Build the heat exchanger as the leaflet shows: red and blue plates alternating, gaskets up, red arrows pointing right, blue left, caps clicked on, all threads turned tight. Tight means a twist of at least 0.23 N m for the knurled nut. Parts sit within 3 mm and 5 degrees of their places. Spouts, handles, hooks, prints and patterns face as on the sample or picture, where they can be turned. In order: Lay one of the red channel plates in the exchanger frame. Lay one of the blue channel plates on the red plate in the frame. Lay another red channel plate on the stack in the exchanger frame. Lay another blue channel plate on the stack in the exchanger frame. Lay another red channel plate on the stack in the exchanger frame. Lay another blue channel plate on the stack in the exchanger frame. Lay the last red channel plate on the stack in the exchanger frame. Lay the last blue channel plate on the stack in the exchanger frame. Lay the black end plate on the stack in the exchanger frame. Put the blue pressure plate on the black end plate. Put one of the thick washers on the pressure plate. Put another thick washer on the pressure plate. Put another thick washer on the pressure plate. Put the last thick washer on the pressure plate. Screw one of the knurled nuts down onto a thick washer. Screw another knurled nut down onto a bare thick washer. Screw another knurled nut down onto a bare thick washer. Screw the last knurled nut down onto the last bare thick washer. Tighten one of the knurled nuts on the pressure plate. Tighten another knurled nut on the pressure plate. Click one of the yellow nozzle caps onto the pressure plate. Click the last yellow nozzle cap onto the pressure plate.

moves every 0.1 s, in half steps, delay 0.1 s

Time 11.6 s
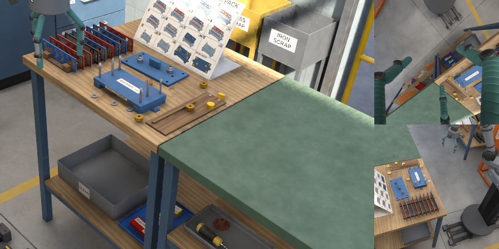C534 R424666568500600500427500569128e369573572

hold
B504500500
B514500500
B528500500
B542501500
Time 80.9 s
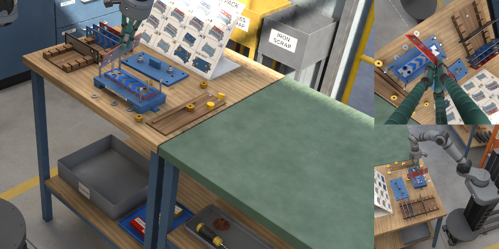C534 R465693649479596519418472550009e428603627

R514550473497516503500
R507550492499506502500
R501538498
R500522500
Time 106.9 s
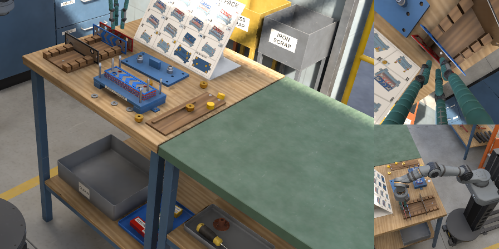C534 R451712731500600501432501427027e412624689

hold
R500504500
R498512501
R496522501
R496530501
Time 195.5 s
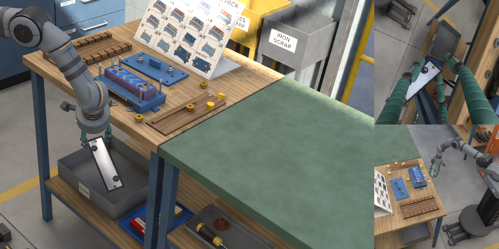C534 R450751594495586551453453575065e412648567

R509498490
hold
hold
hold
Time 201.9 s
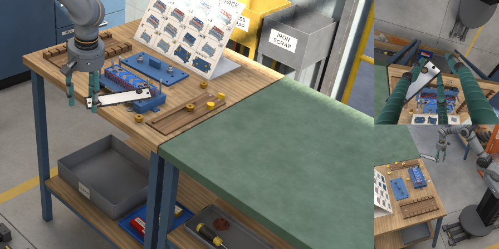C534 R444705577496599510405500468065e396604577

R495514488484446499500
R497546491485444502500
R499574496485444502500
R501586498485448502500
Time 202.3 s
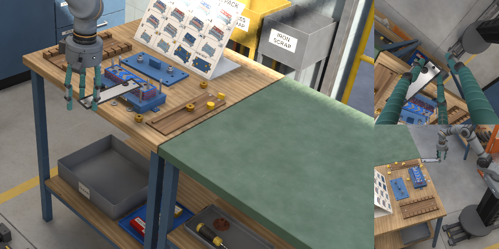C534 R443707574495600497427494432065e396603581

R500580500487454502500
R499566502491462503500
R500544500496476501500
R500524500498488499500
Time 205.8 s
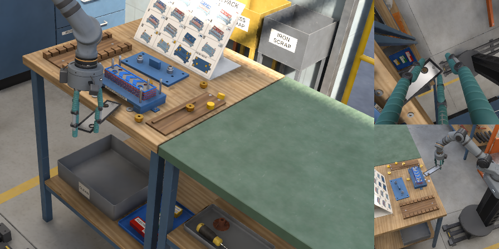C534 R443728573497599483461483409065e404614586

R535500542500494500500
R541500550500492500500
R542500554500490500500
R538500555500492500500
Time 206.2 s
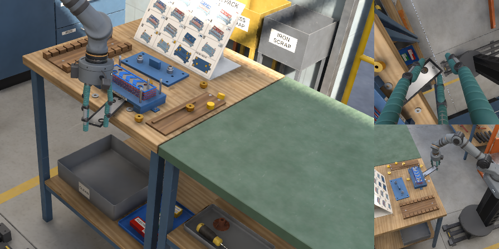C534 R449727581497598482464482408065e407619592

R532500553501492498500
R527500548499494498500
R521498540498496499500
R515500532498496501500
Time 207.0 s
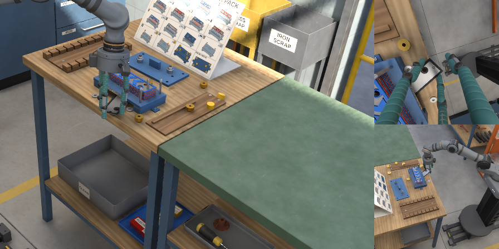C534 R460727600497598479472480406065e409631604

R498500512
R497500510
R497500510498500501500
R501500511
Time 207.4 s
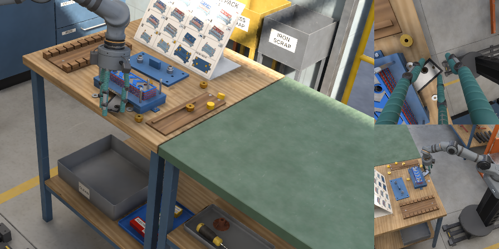C534 R459727603497597478472478407065e409632607

R503502511
R503502509
R502500509498500499500
R503500511
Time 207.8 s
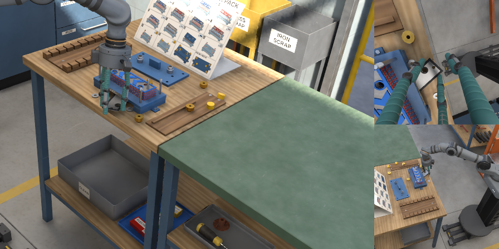C534 R460727605497597477472477407065e409634609

R502500513
R502500513
R500500513500502500500
R498500514500504500500
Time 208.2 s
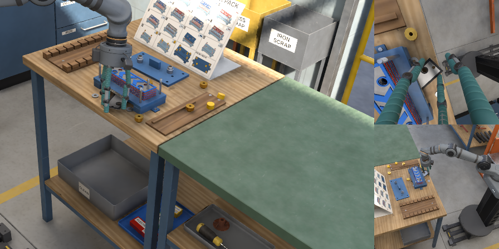C534 R460727608497597476472477407065e409636611

R496500513498506501500
R496500513498506501500
R496500513500506500500
R495500511500506500500
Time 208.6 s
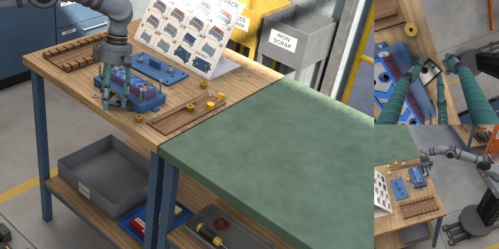C534 R460727611496597476469476408065e409639613

R497500510500504500500
R498500506500502500500
R500500500500502500500
R498500491502502499500
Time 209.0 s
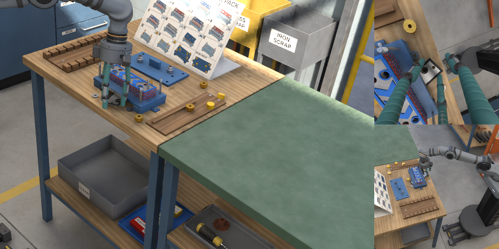C534 R459727613495597476466476409065e409639614

R496500480504504499500
R486498464504508499500
R471498450502512499500
R454498438502514501500
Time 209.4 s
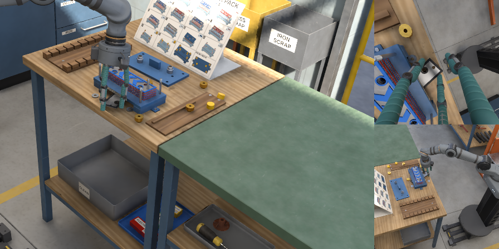C534 R458727609495597478462478410065e409634610

R439498433501516502500
R423498435501522502500
R413500442501526504500
R409500454503528505500
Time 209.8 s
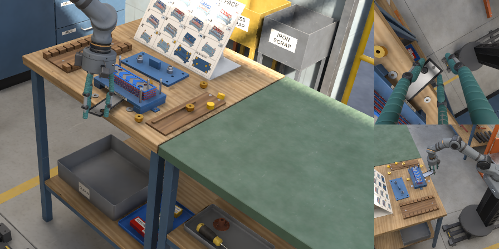C534 R445727595492598480451479416065e405619601

R413498463503526505500
R432498475501522504500
R453500488499516504500
R476500497499508502500
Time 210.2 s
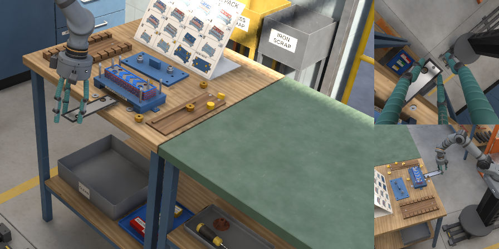C534 R428727586487598484436479426065e401610595

R492500500
hold
hold
hold
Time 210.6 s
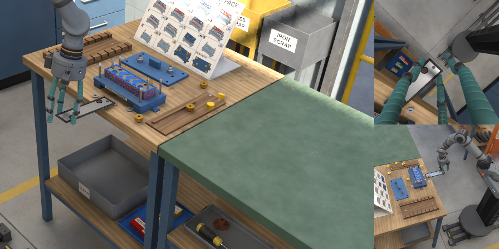C534 R425727586485598484433478429065e400609595

hold
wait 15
R500484500
R500464500502500499500
R499440498
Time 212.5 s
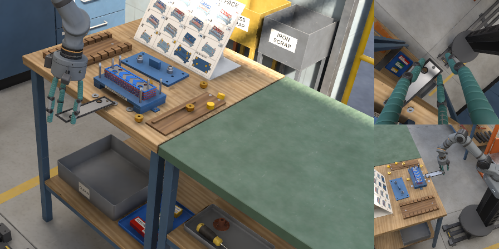C534 R425727586485598484433478429065e399608595

R499428498504500499500
R500436500
R500456500502502499500
R500478500
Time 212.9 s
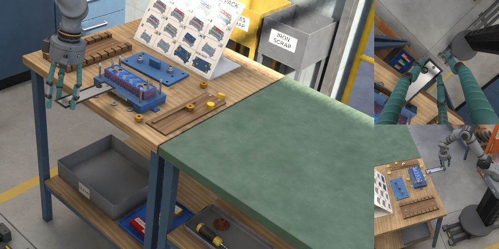C534 R424712585487598487433481428065e392600593

hold
hold
hold
hold
hold
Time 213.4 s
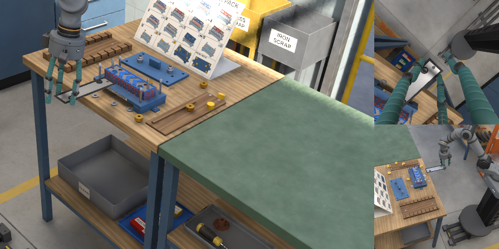C534 R424710585487598487433482429065e391598592

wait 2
B507500500
B519501500
B534501500
B546500500
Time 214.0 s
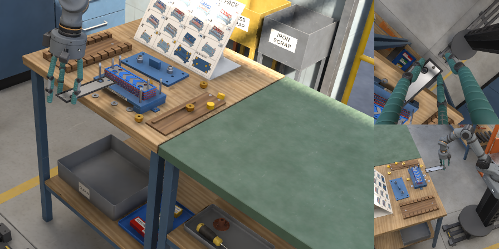C534 R426709587487598488432482428065e393598595

B554500500
B558500501
B558501501
B554501500
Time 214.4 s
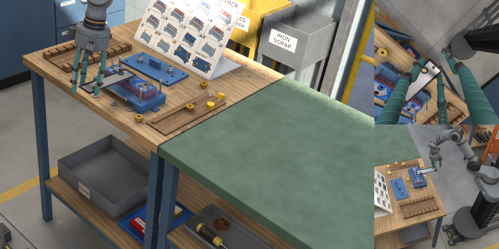C534 R442710605487598487433482428065e408598611

B546500500
B533500500
hold
hold
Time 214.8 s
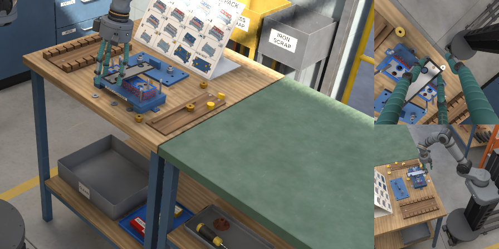C534 R455710620487598486433481428065e422598627

hold
hold
hold
hold
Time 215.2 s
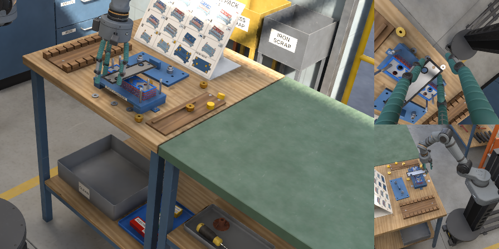C534 R455709619487598487432482428065e422598626

hold
hold
hold
hold
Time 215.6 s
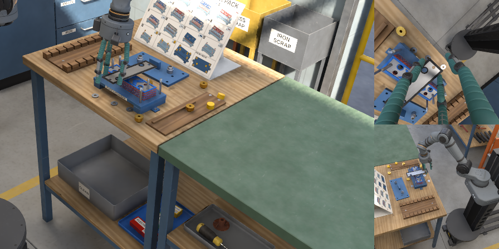C534 R456710620487598487433482428065e422598627

hold
hold
hold
hold
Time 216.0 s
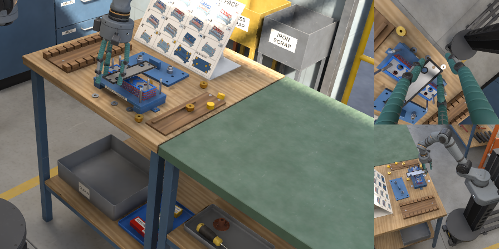C534 R456710620487598487433482428065e422598627

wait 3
R500502500
R498506499
R498508499
R498508499
R498506499
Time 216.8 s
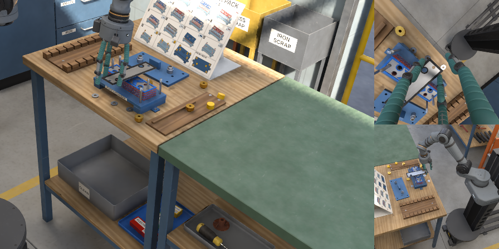C534 R456711620487598487433482428065e423598627

R498504499
hold
R500502500
hold
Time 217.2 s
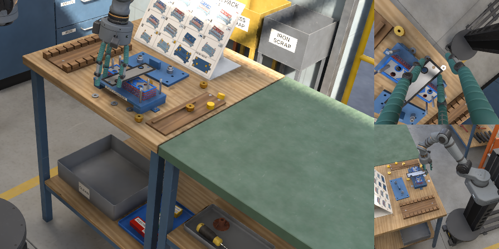C534 R455712620487598487433482428065e423599627

hold
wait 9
R500504500
R502510501
R502514501
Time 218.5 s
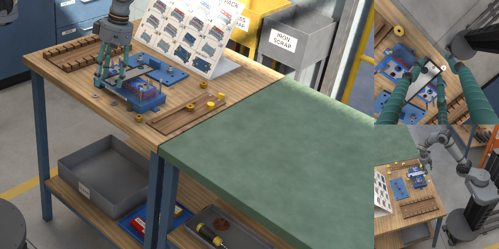C534 R455712620487598487433482428065e423599627

R502514501501500498513
hold
R500502500
hold
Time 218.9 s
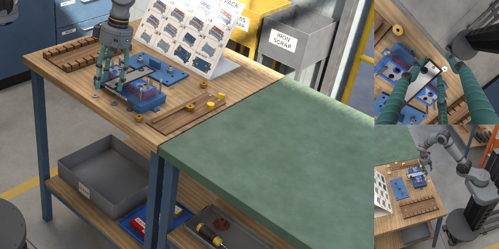C534 R456715620488598487433482428070e424600627

hold
hold
R500492500500502500500
R501482502501508498500
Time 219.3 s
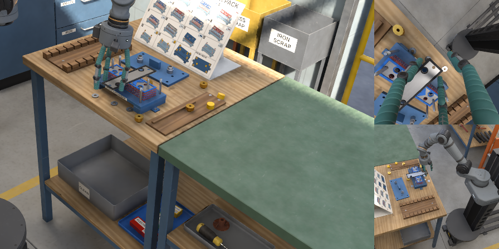C534 R456715620488598487432482429078e424600627

R508476507499522496500
R516474511498536493520
R524480518499554489500
R530486524498570487500
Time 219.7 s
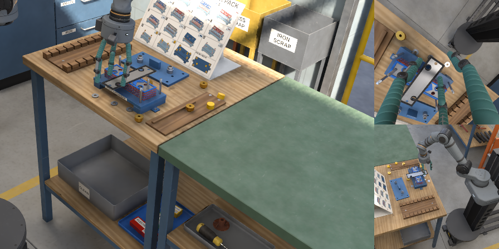C534 R458710622489599489418485445081e422598627

R536492527498578487500
R539498531500580487500
R539500531502580488500
R539498531503580489500
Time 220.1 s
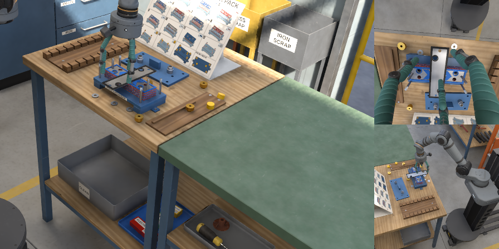C534 R466708628494600493400494501098e423600630

R536502527503578490500
R532508524503574490500
R525514520504560493500
R519516514504544495500
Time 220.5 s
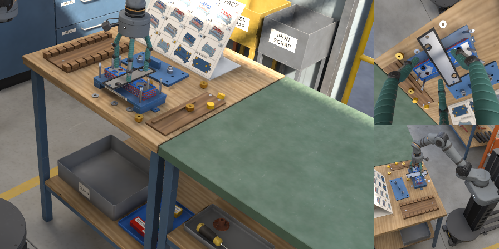C534 R473709633497600498413499550098e426603632

R508514507501526496500
R501510502501510496500
R500506500501502498500
hold
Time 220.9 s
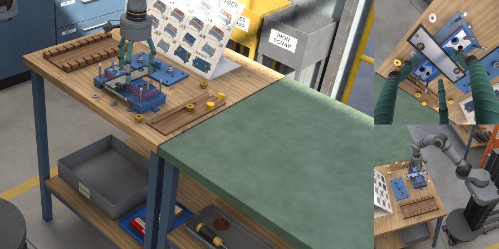C534 R475712635500600500427500568098e427605633

hold
hold
hold
R498508499
R498516499
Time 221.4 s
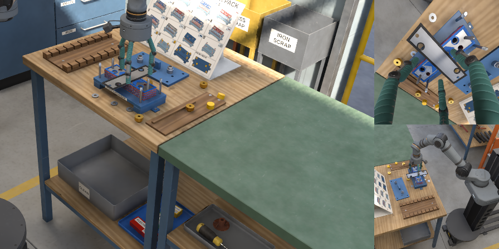C534 R475712635500600500427500568098e427605633

R499520502500498500500
R499518502500498500484
hold
R498498499
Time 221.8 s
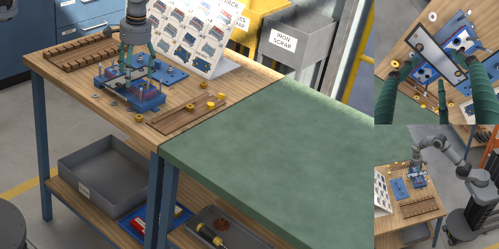C534 R475716636500600500426500568098e428607633

hold
hold
R505502497499500498488
hold
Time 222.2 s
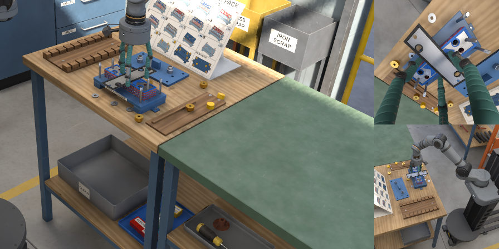C534 R474715636499600500426499568082e428607633

hold
R503504497498500499500
hold
hold
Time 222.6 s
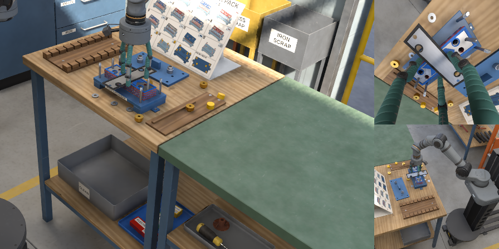C534 R475715636499600501426499568079e428607633

hold
hold
R502492499498498499500
R502480499498494499490
R499466502500482500500
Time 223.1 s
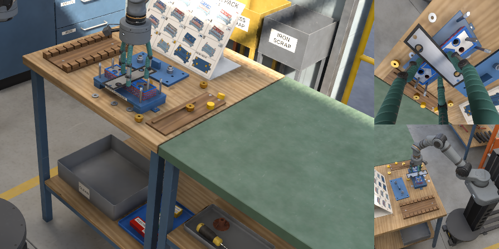C534 R475715635500600500426500567078e428606633

R499458502500468500500
R499460502500450500500
R501468504500434500500
R500478508500424500500
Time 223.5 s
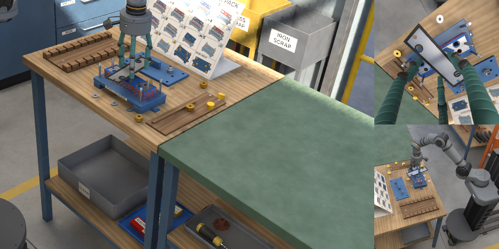C534 R475707636500600500415500552078e425602633

R499488510500422500500
R500490508500420500500
R500492508501420502500
R500494508501422502500
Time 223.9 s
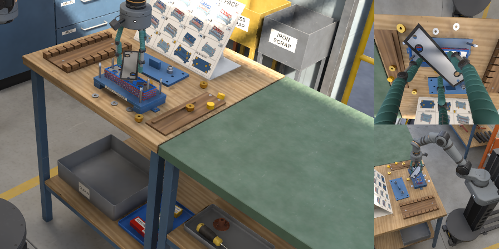C534 R475703638501600500401501489078e424600632

R500498506500424500500
R500504506501436498500
R499510504500452500500
R499512502500470500500
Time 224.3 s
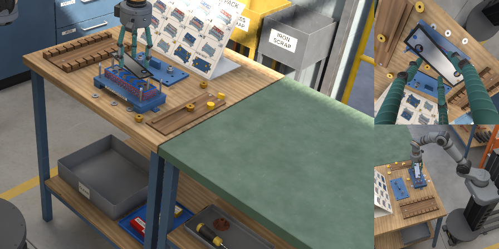C534 R475703639501600500421501438078e424600631

R500510500500486500500
R498504499500494500500
R500500500
hold
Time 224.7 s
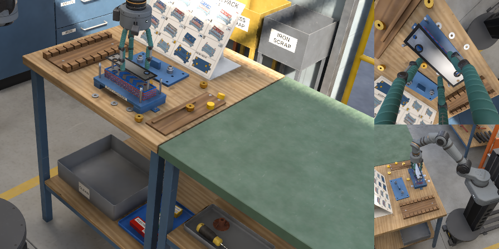C534 R474705640500600500432500427078e425601631

hold
hold
R499502502
R498506501
R498514501
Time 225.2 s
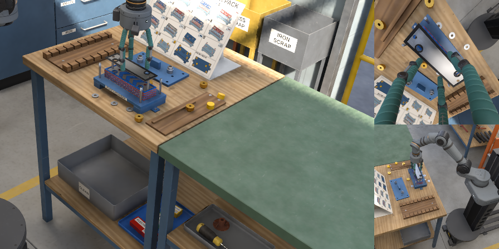C534 R474705640500600500432500427078e425601631

R498522501
R498536501
R500544500
R500534500
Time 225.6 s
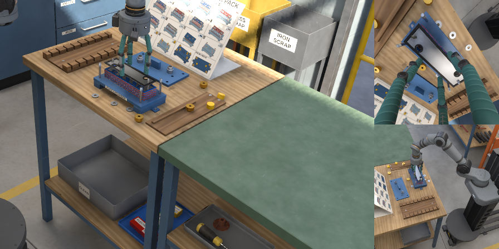C534 R474711640500600500432500427078e426603632

R500518500500500500511
hold
R500500500500498500500
hold
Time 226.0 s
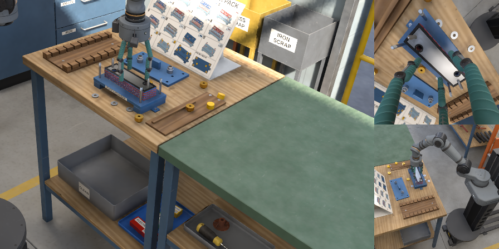C534 R474715640500600500432500427089e428605632

hold
R499492502
R502482507
R511478526
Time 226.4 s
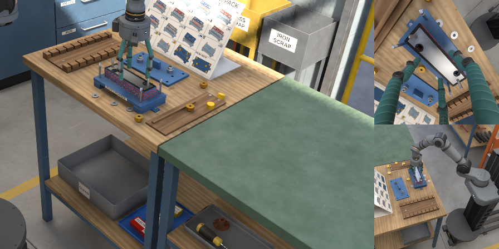C534 R474714640500600500432500427089e428605632

R522480551501498498460
R533488579501498498460
R541498600501498498460
R546506612501498496460
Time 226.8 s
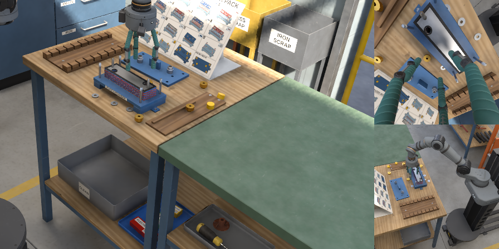C534 R479710653501600501433501426082e429607638

R547510614501496496461
R543514607501496496500
R543516594502498494500
R536520574502498494500
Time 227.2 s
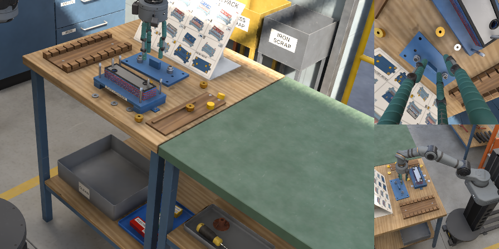C534 R488712677502600501435502424048e434622653

R526522554
R516518530
R511512512
hold
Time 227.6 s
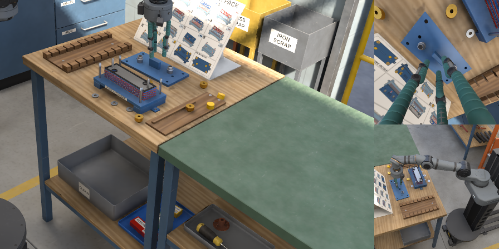C534 R493717688504600501435504424040e436641662

R504502501
hold
hold
hold
